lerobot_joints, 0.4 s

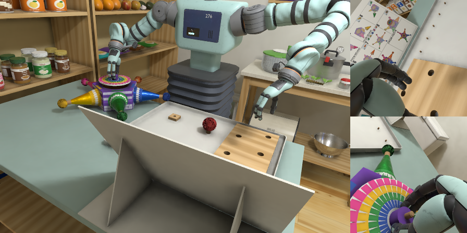R joints 13 52 -11 131 74 -96 52, 397 -252 134, 0 0 -100, 94 34 0, 22, tips 13 20 104, 17 54 105, 3 55 105. L joints 75 103 -98 113 107 -26 0, 418 407 154, 0 0 -100, -90 43 0, 60, tips 13 -3 105, 17 -75 105, 3 -75 105. Torso joints 331. Base. Camera 1159 483 470, -78 -43 -45, -50 86 6
{"right_j1.pos": 12.7, "right_j2.pos": 51.6, "right_j3.pos": -10.9, "right_j4.pos": 130.8, "right_j5.pos": 74.2, "right_j6.pos": -95.8, "right_j7.pos": 52.4, "right_grip.pos": 27, "right_thumb_x.pos": 12.7, "right_thumb_y.pos": 20.1, "right_thumb_z.pos": 104.1, "right_index_x.pos": 17.3, "right_index_y.pos": 54.5, "right_index_z.pos": 104.9, "right_middle_x.pos": 3.1, "right_middle_y.pos": 54.9, "right_middle_z.pos": 104.8, "left_j1.pos": 75.3, "left_j2.pos": 103.3, "left_j3.pos": -98.2, "left_j4.pos": 112.8, "left_j5.pos": 106.8, "left_j6.pos": -26.1, "left_j7.pos": -0.4, "left_grip.pos": 74, "left_thumb_x.pos": 12.7, "left_thumb_y.pos": -2.9, "left_thumb_z.pos": 104.9, "left_index_x.pos": 17.5, "left_index_y.pos": -75.3, "left_index_z.pos": 105.2, "left_middle_x.pos": 3.4, "left_middle_y.pos": -75.2, "left_middle_z.pos": 105.5, "t1.pos": 330.9, "forward.pos": 0.0, "left.pos": 0.0, "turn_left.pos": 0.0}

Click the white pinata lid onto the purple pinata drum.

{"right_j1.pos": 11.6, "right_j2.pos": 50.8, "right_j3.pos": -11.2, "right_j4.pos": 130.4, "right_j5.pos": 72.8, "right_j6.pos": -94.4, "right_j7.pos": 51.2, "right_grip.pos": 9, "right_thumb_x.pos": 13.7, "right_thumb_y.pos": 30.1, "right_thumb_z.pos": 102.1, "right_index_x.pos": 17.0, "right_index_y.pos": 47.5, "right_index_z.pos": 103.0, "right_middle_x.pos": 3.3, "right_middle_y.pos": 52.0, "right_middle_z.pos": 103.9, "left_j1.pos": 75.3, "left_j2.pos": 103.3, "left_j3.pos": -98.2, "left_j4.pos": 112.8, "left_j5.pos": 106.8, "left_j6.pos": -26.1, "left_j7.pos": -0.4, "left_grip.pos": 75, "left_thumb_x.pos": 12.9, "left_thumb_y.pos": -2.5, "left_thumb_z.pos": 104.7, "left_index_x.pos": 17.4, "left_index_y.pos": -75.5, "left_index_z.pos": 105.1, "left_middle_x.pos": 3.4, "left_middle_y.pos": -75.3, "left_middle_z.pos": 105.5, "t1.pos": 330.9, "forward.pos": 0.0, "left.pos": 0.0, "turn_left.pos": 0.0}
